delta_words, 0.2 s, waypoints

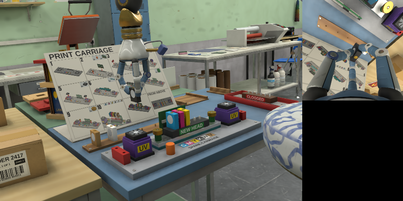R -56 177 841, 0 100 1, -80 0 -59, 21, tips 0 -4 144, 23 12 146, -23 12 146. Base. Camera 304, -2 24 97, 100 8 0

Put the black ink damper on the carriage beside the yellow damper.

R right 50 up 10 tipnear 1 tipright 1 close 14t500514492i477488488m523488488 B500500500
